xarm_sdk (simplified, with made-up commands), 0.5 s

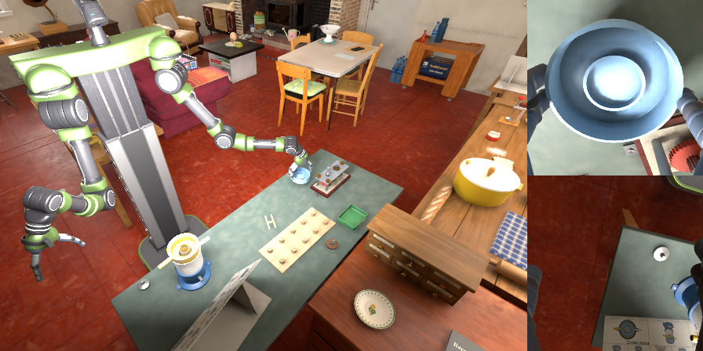R 385 -477 1067, 0 0 -100, -34 94 0, 126, tips 0 -75 145, 12 74 147, -12 74 146. L 514 655 821, 0 0 -100, 40 92 0, 104, tips 0 61 146, 12 -60 147, -12 -60 147. Base. Camera 1253 -320 1875, -55 51 -66, 70 72 -3
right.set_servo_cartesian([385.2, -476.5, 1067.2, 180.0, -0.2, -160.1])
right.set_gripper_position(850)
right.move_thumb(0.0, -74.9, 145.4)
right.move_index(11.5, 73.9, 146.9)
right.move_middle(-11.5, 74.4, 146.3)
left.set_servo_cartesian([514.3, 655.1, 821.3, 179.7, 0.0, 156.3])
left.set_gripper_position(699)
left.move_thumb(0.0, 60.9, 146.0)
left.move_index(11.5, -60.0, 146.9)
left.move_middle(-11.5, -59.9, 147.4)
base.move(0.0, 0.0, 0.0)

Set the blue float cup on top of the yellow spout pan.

right.set_servo_cartesian([384.6, -477.4, 1066.9, 179.9, -0.1, -160.1])
right.set_gripper_position(847)
right.move_thumb(0.0, -74.6, 145.5)
right.move_index(11.5, 73.8, 147.0)
right.move_middle(-11.5, 74.5, 146.2)
left.set_servo_cartesian([479.4, 539.8, 888.3, 179.8, 0.3, 152.5])
left.set_gripper_position(598)
left.move_thumb(0.0, 54.3, 147.0)
left.move_index(11.5, -52.8, 147.7)
left.move_middle(-11.5, -54.7, 148.2)
